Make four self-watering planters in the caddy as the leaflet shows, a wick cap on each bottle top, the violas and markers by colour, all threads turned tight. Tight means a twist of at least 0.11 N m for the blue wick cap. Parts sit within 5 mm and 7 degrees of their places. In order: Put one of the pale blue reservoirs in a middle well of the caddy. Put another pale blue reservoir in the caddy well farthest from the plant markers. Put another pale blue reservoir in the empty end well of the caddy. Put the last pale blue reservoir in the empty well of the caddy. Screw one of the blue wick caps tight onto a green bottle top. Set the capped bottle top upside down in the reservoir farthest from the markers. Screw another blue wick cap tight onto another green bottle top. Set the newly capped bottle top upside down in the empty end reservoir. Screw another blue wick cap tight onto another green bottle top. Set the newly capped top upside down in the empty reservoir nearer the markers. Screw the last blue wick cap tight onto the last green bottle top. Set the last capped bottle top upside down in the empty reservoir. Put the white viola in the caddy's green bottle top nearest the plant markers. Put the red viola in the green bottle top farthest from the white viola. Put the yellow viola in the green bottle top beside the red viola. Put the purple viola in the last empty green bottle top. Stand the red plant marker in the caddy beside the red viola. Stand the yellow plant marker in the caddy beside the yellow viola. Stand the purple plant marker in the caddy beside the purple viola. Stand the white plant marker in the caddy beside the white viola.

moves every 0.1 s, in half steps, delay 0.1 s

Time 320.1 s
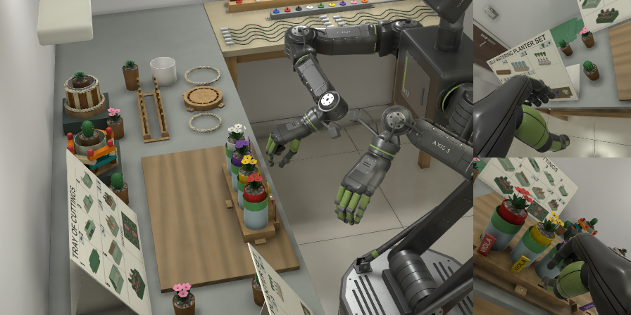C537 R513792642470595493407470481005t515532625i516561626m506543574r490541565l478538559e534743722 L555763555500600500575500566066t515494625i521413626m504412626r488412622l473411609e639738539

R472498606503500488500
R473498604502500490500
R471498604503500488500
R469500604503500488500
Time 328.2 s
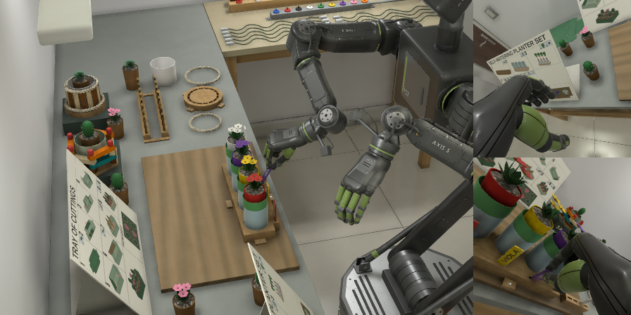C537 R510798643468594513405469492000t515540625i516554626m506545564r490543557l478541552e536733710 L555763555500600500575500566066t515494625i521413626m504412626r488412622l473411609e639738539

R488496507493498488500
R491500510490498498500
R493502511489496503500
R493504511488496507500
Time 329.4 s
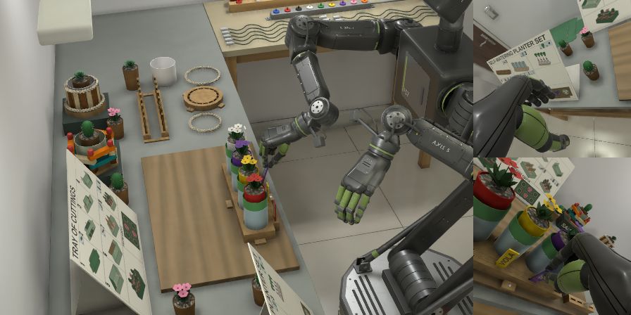C537 R508797644473596507404474492000t515541624i516554626m506545564r490543557l478541552e535733716 L555763555500600500575500566066t515494625i521413626m504412626r488412622l473411609e639738539

R512490501500500510500
R520494503500500518500
R523500506498500524500
R523504506497500528500
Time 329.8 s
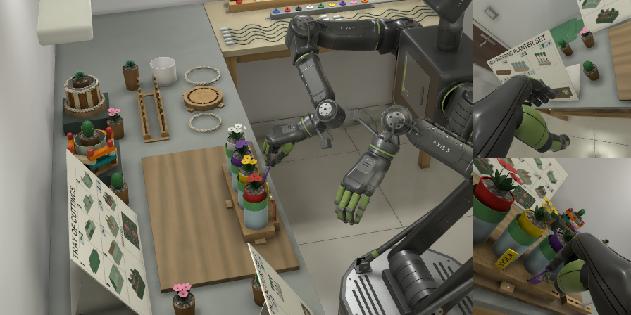C537 R510795644466594507406467492000t515540625i516554626m506545564r490543557l478541552e535732715 L555763555500600500575500566066t515494625i521413626m504412626r488412622l473411609e639738539

R523508506497500530500
R521508505497500530500
R517506504498500524500
R516504504500500516500
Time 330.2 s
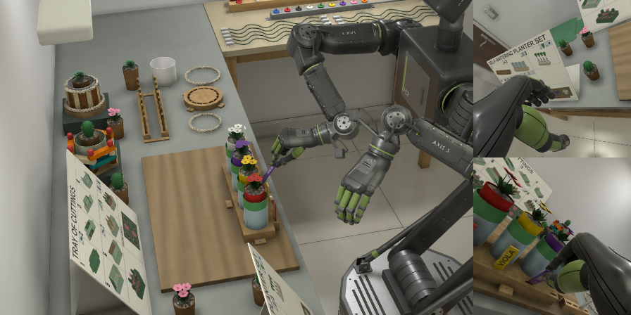C537 R514797645444583505417445493000t515540625i516554626m506545564r490543557l478541552e536735708 L555763555500600500575500566066t515494625i521413626m504412626r488412622l473411609e639738539

R510500502500500508500
R503498503
hold
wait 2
R501500502
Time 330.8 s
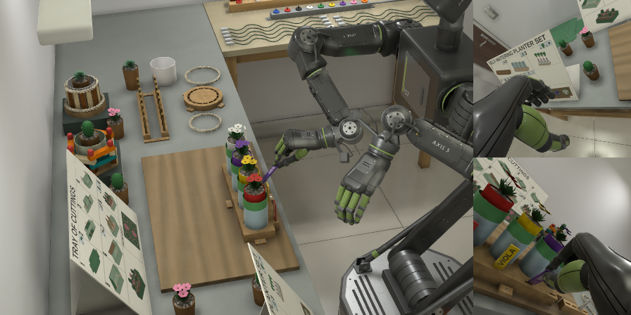C537 R515797645440580505420440493000t515540625i516554626m506545564r490543557l478541552e537736705 L555763555500600500575500566066t515494625i521413626m504412626r488412622l473411609e639738539

R501502502
R501504502
R501504502
R501504502
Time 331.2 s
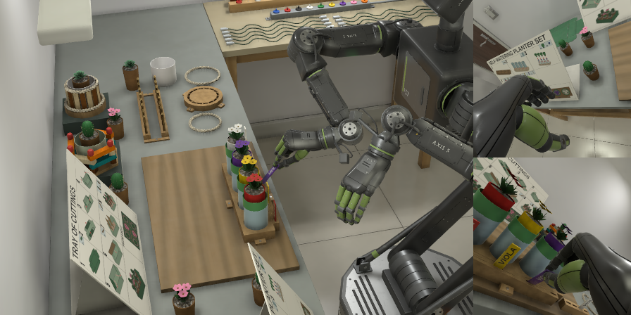C537 R515798645440580505420440493000t515540625i516554626m506545564r490543557l478541552e537737705 L555763555500600500575500566066t515494625i521413626m504412626r488412622l473411609e639738539

R501504502
R501504502
R501504502
hold
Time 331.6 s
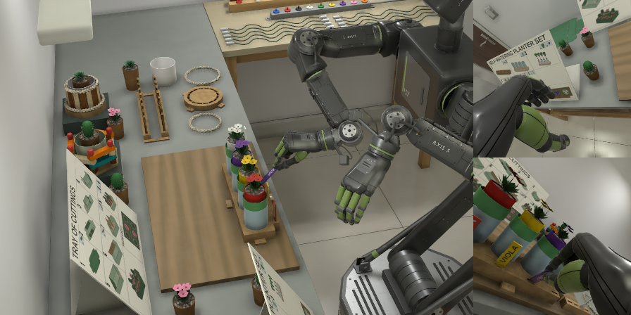C537 R515799645440580505420440493000t515540625i516554626m506545564r490543557l478541552e537737705 L555763555500600500575500566066t515494625i521413626m504412626r488412622l473411609e639738539

R501500502
R501500502
R501502502
R501498502
hold
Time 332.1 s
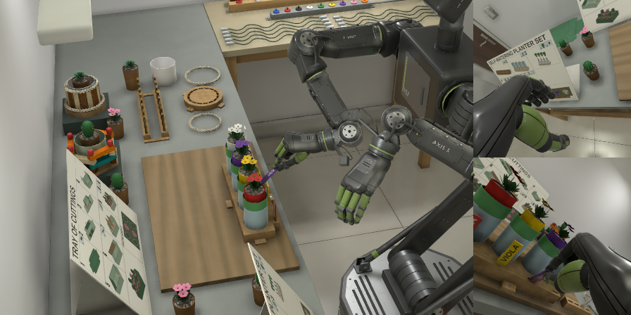C537 R515800645440580505420440493000t515540625i516554626m506545564r490543557l478541552e537738705 L555763555500600500575500566066t515494625i521413626m504412626r488412622l473411609e639738539

hold
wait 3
R500498502
R496496499501502494500
R492492498503502488500
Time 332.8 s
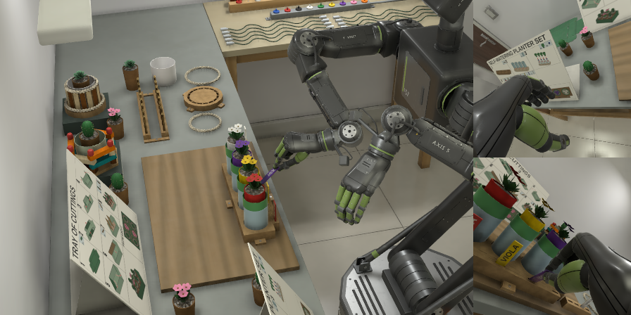C537 R515800645440580505420440493000t515540625i516554626m506545564r490543557l478541552e537738705 L555763555500600500575500566066t515494625i521413626m504412626r488412622l473411609e639738539

R490490498504502484500
R490490498504502484500
R490492498502500484500
R488492497502500484500
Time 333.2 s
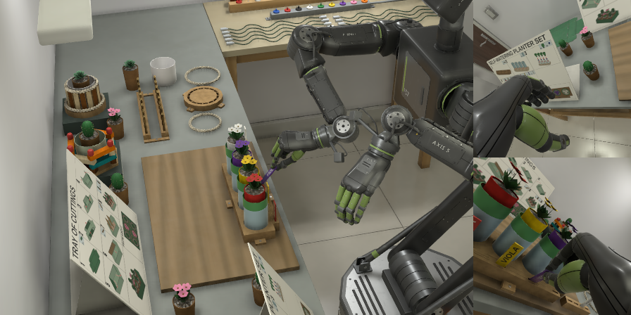C537 R513799644449586508414449493000t515540625i516554626m506545564r490543557l478541552e536735707 L555763555500600500575500566066t515494625i521413626m504412626r488412622l473411609e639738539

R488492499502500484500
R490492500500498484500
R489494502498498483500
R488494505497498485500
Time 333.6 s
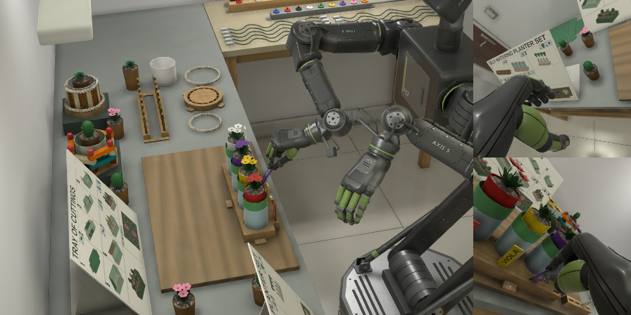C537 R511798643460591509408461492000t515540625i516554626m506545564r490543557l478541552e536733710 L555763555500600500575500566066t515494625i521413626m504412626r488412622l473411609e639738539

R488494507496498485500
R488496507495498486500
R492498508492498492500
R494500509490496500500
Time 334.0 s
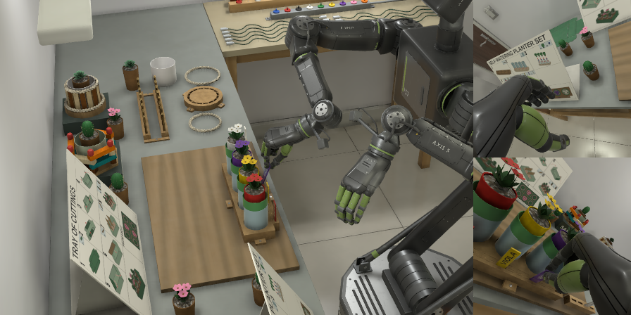C537 R508797644471595506405471491000t515540625i516554626m506545564r490543557l478541552e535732716 L555763555500600500575500566066t515494625i521413626m504412626r488412622l473411609e639738539

R494500509489496503500
R493502511489498503500
R494504509491498504500
R494506509492498506500
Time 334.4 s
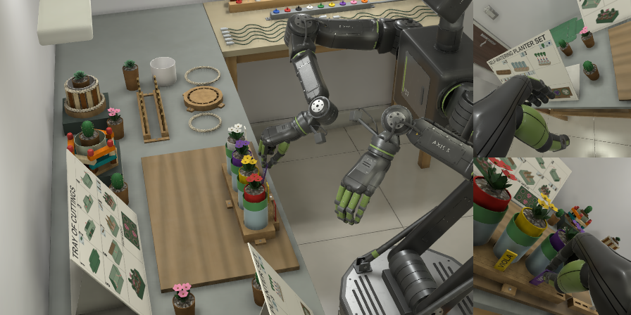C537 R507798645470595497405470492000t515540625i516554626m506545564r490543557l478541552e535733721 L555763555500600500575500566066t515494625i521413626m504412626r488412622l473411609e639738539

R496508507492498508500
R496510507492498506500
R496510507495498505500
R499510504497500505500
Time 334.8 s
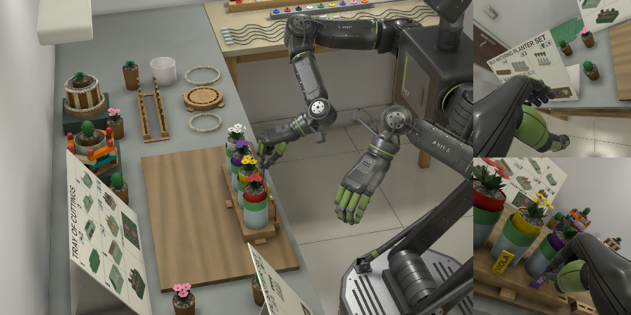C537 R505799646465593491407465492000t515541624i516554626m506545564r490543557l478541552e534736724 L555763555500600500575500566066t515494625i521413626m504412626r488412622l473411609e639738539

R500510502
R500510502499500504500
R501508502
R501504502498498501500
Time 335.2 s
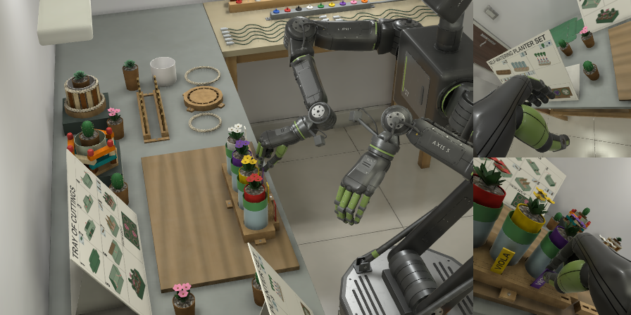C537 R504802647462592490408462492000t515541624i516554626m506545564r490543557l478541552e534738724 L555763555500600500575500566066t515494625i521413626m504412626r488412622l473411609e639738539

R501500502
R501500502500500500500
hold
Rt501504499i501493498
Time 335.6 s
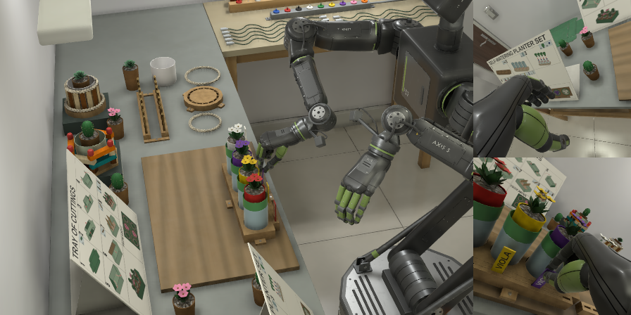C537 R504802647462592489408461492000t515541624i516554626m506545564r490543557l478541552e534738724 L555763555500600500575500566066t515494625i521413626m504412626r488412622l473411609e639738539

Rt500501500i500498500
Rt500498500i500501500
Rt500496500i500503500
Rt500493500i499506499m500500501r500500501l500500501
R501498502t500492500i499507499m500498504r500500503l500500503
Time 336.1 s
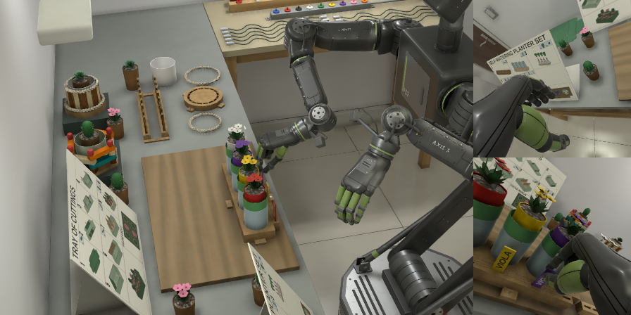C537 R504802647462592489408461492000t515538624i516557626m506545565r490543557l478541552e534738724 L555763555500600500575500566066t515494625i521413626m504412626r488412622l473411609e639738539

Rt500495500i499505499m500498504r500499504
Ri500502500m500500503l501498505
R501496502m500500502r500497504l500499503
R503494503i500499500m500500502r500498504
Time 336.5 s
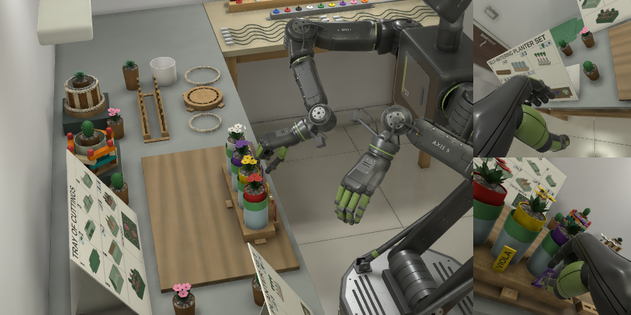C537 R504802647462592489408461492005t515532624i515562626m506543569r490541561l478540556e534738724 L555763555500600500575500566066t515494625i521413626m504412626r488412622l473411609e639738539

R507488504m500500502l500500502
R515474506502498499500m500500502r500501503l501499502
R524462512507494498500m500500502l501499502
R526456527510490494500m500500502
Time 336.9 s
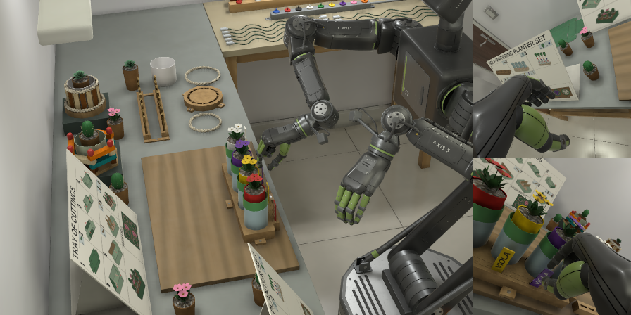C537 R506799647463592490408462490005t515532624i515562625m507543571r490540565l479539559e534736725 L555763555500600500575500566066t515494625i521413626m504412626r488412622l473411609e639738539

R522460546511488490500m500500502
R506474569509492488500m500500502
R489488588505496489500m500501502
R476496597503498488500
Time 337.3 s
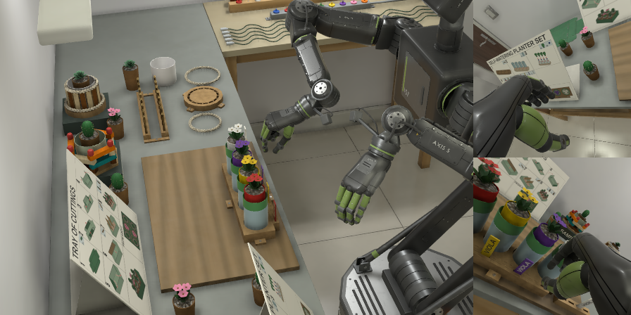C537 R510792659470595494407469482005t515532624i515561625m507543573r490541566l479539559e536728736 L555763555500600500575500566066t515494625i521413626m504412626r488412622l473411609e639738539

R472498598503500488500
R472496598503500488500
R472496598503500488500
R472498598503500488500
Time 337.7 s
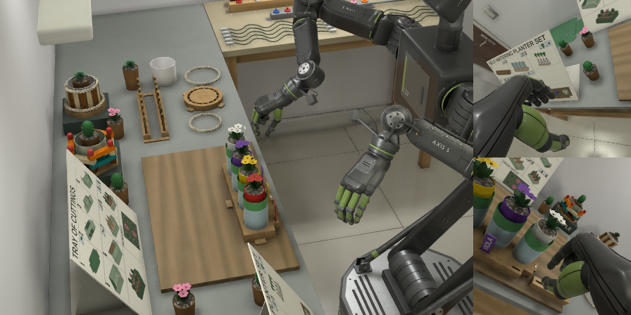C537 R504792680478598496404478481005t515532624i515561625m507544574r490541566l479539559e543727758 L555763555500600500575500566066t515494625i521413626m504412626r488412622l473411609e639738539

R468500591503500486500
R458504570505500481500
R452506544503502478500
R458506519502502482500
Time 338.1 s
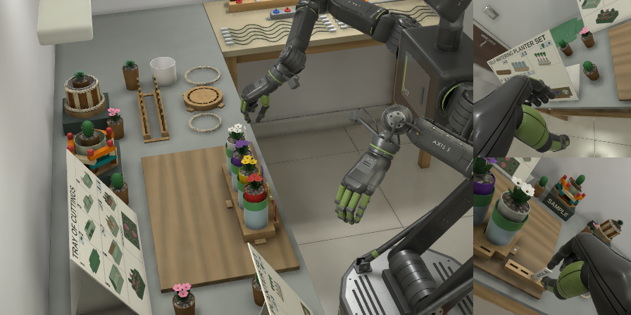C537 R496793698491600498402491480005t515532624i515561625m507544574r490541566l479539559e552727773 L555763556500600500575500566066t515494625i521413626m504412626r488412622l473411609e639738539

R470506503503500486500
R486502499
R498498500500500498500
hold
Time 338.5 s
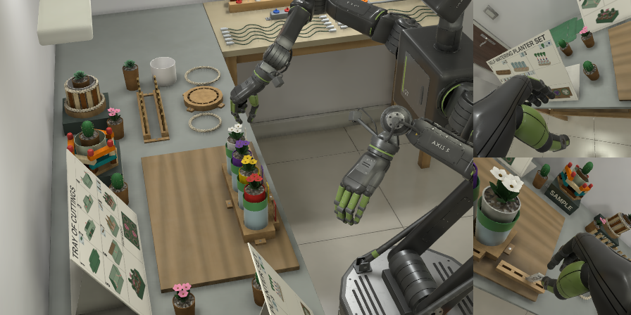C537 R491794699500600500402500480005t515532624i515561625m507544574r490541566l479539559e550727770 L554763555500600500575500566066t515494625i521413626m504412626r488412622l473411609e639738539

hold
R502510500e497498495
R502522500502498500500
R501526502
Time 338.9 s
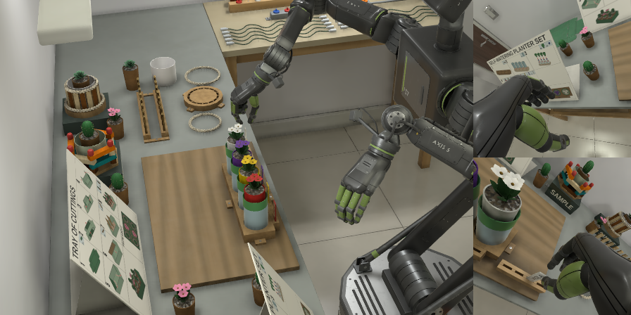C537 R491796699500600500402500480005t515532624i515561625m507544574r490541566l479539559e550726770 L555763555500600500575500566066t515494625i521413626m504412626r488412622l473411609e639738539

R502526500
R502520500
R501512502
R501504502
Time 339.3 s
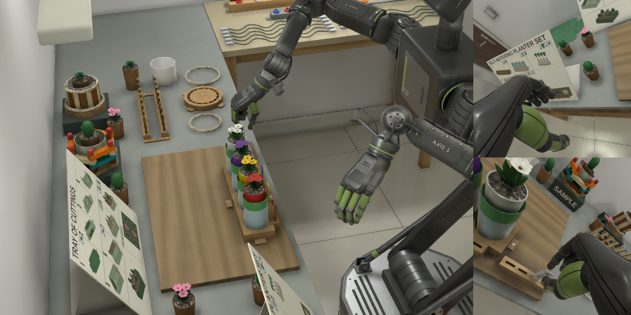C537 R491801699500600501402500479005t515532624i515561625m507544574r490541566l479539559e549729769 L555763555500600500575500566066t515494625i521413626m504412626r488412622l473411609e639738539

hold
hold
Rt501505500i501495500
hold
Rt500505500i500495500
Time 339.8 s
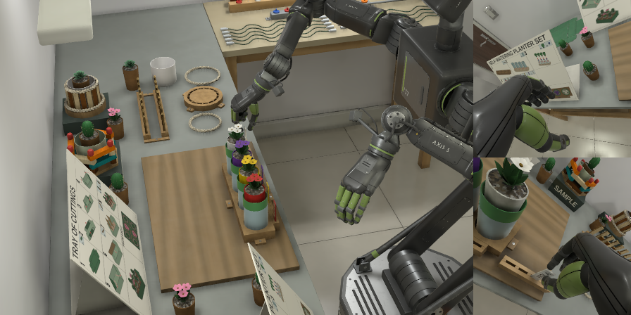C537 R491802699500600501402500480002t515534625i516559626m507544574r490541566l479539559e549729769 L555763555500600500575500566066t515494625i521413626m504412626r488412622l473411609e639738539

Rt500505500i500495500
Rt500505500i501495500
Rt500505500i501495500
Rt500502499i501497499
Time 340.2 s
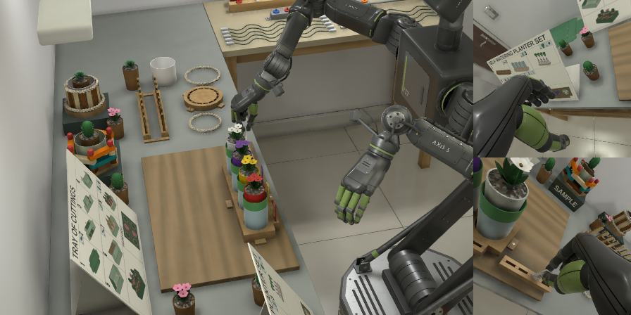C537 R491802699500600501402500480000t515539625i516555626m507544574r490541566l479539559e549729769 L555763555500600500575500566066t515494625i521413626m504412626r488412622l473411609e639738539

Rt501506497i501493497m500500498r500500498l500500498
R501496502t501507497i501492497m500500497r500500497
R501484502t501509497i501492497m500500497l501500497
R506470501499500504500m500500497r499500497
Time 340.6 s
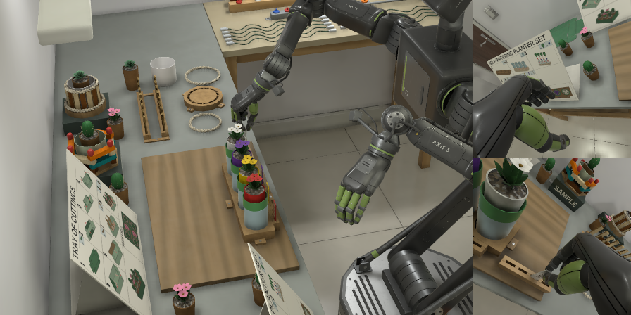C537 R491801699500600501402500480000t515539624i517553626m507544572r491541564l479539558e549729769 L555763555500600500575500566066t515494625i521413626m504412626r488412622l473411609e639738539

R522460503497500512500m500500497r499500497l501501498
R539456501495502519500m500500497l500500498
R552470488497504528500m500500497r500500497l500500498
R559486467500504535500m500500497l500500498
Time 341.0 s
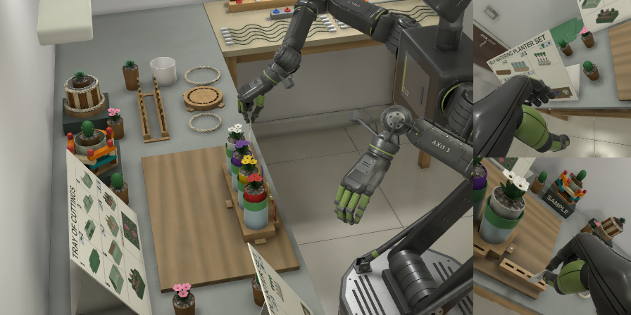C537 R496793698488599499403489481000t515540624i517553626m507544569r490540561l479540555e552727773 L555763555500600500575500566066t515494625i521413626m504412626r488412622l473411609e639738539

R556498438501506537500
R549502415504510536500m500500497r500501498l500501498e435508396
R545506406506512534500e429512359
R544506406506510534500e441520344
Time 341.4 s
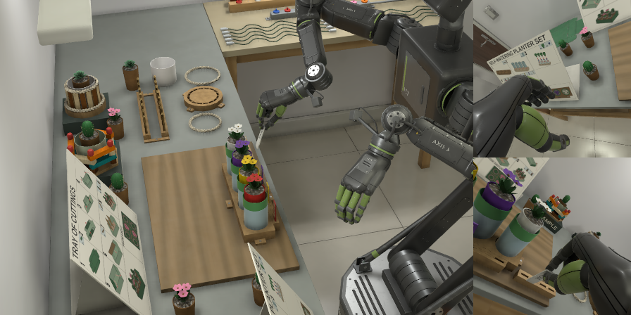C537 R507792684462593502408463486000t515540624i517553626m507544565r490541559l478540553e544729762 L555763556500600500575500567066t515494625i521413626m504412626r488412622l473411609e639738539

R534510418505510532500e462514343
R520512433506508528500r500501499l500501500e482500356
R507512456504506517500e496494398
R495510476502504509500e502496443
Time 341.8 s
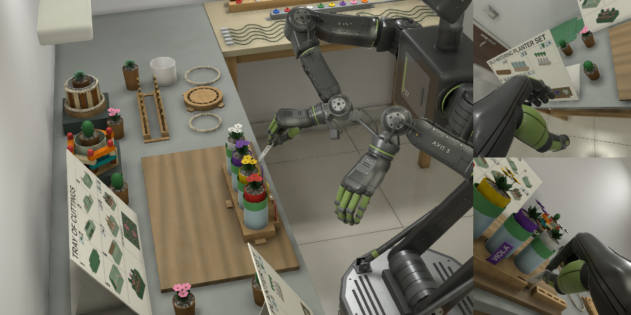C537 R512795666443582509418444489000t515540624i517553626m507544564r490542557l478541552e535732729 L555763555500600500575500567066t515494625i521413626m504412626r488412622l473411609e639738539

hold
R498500501
hold
hold
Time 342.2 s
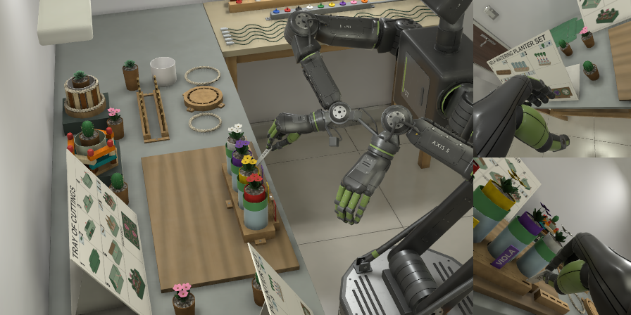C537 R511796665442581511419442490000t515540624i517553626m507544564r490542557l478541552e535731722 L555763555500600500575500566066t515494625i521413626m504412626r488412622l473411609e638739539

hold
R504504501503498505500
R504508501505498512500
R501506502
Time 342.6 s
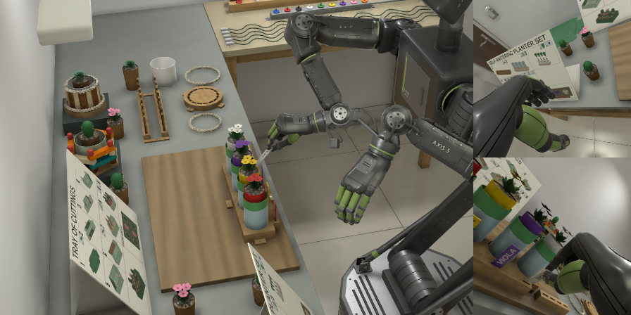C537 R511797664440579511420441489000t515540624i517553626m507544564r490542557l478541552e535732721 L555763555500600500575500566066t515494625i521413626m504412626r488412622l473411609e639739539

R501506502
R501506502
R501506502
R501504502
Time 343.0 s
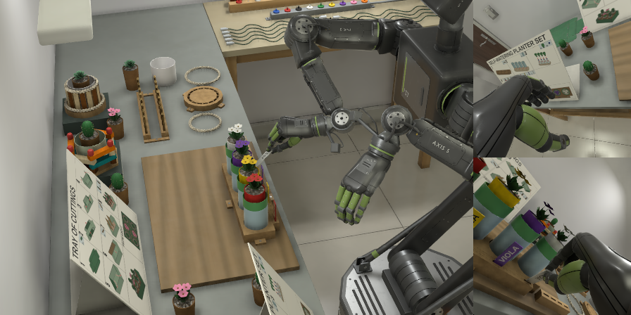C537 R511799664438577512422439488000t515540624i517553626m507544564r490542557l478541552e535733719 L555763555500600500575500567066t515494625i521413626m504412626r488412622l473411609e639739539

R501502502
R501502502
hold
R501500502
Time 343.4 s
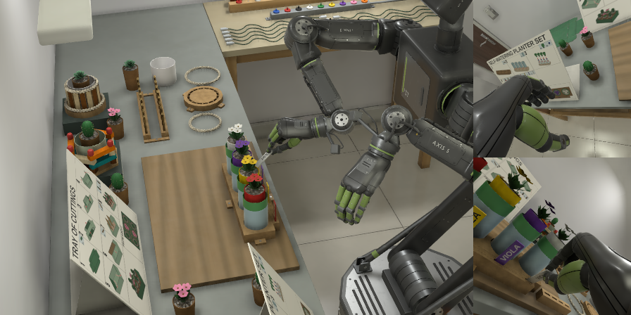C537 R511799664438577512422439488000t515540624i517553626m507544564r490542557l478541552e535734719 L555763555500600500575500566066t515494625i521413626m504412626r488412622l473411609e639739539

R501500502
R501502502
hold
R501498502
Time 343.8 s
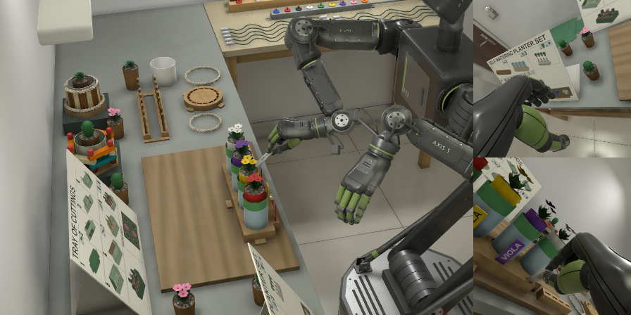C537 R511800664438577512422439488000t515540624i517553626m507544564r490542557l478541552e535734719 L555763555500600500575500566066t515494625i521413626m504412626r488412622l473411609e639739539

hold
hold
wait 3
R500498502
R496496501501500494500
